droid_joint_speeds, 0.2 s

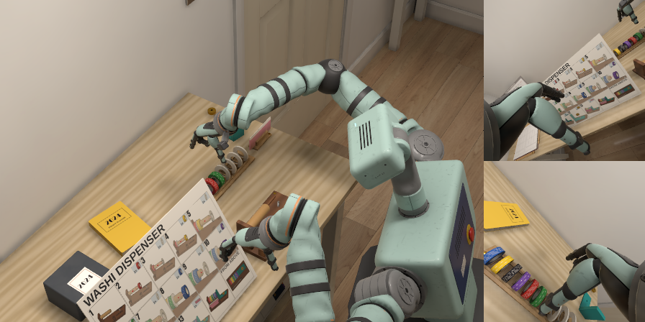R joints 122 55 -79 89 104 -102 108, 664 -121 155, 0 0 -100, 97 -25 0, 61, tips 13 -11 103, 13 89 104, 5 37 63. L joints 157 107 -80 121 152 -125 94, 404 299 317, 0 0 -100, -100 0 0, 81, tips 13 10 103, 18 -89 104, 3 -90 105. Torso joints 95. Base. Camera 92 1209 1533, 24 -67 -70, -95 -32 -1

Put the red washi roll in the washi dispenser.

[0.22, 0.07, 0.04, 0.01, 0.19, -0.18, 0.03, 0.25, 0.000, 0.000, 0.000, 0.000, 0.000, 0.000, 0.000, 0.000, 0.000, 0.27, -0.11, 0.03, -0.19, 0.30, -0.37, 0.22, 0.00, 0.000, 0.000, 0.000, 0.000, 0.000, 0.000, 0.000, 0.000, 0.000, -0.050, 0.000, 0.000, 0.00]
